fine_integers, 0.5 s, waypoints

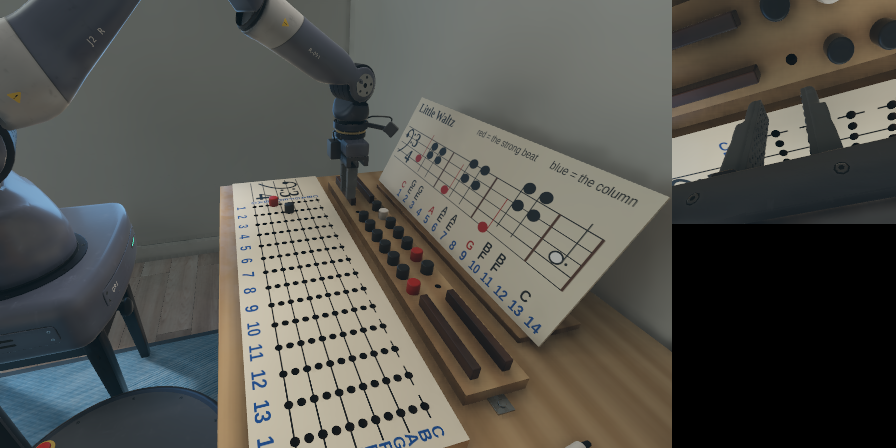R 592 199 53, -1 0 -100, -2 -100 0, 30. Base. Camera 359 -481 383, 25 83 -50, 96 -28 1
59184,19902,5277,31382,-284,-160,2988,0,0,0

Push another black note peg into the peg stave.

65775,18465,4222,31379,-279,-77,2988,11,-6,-3
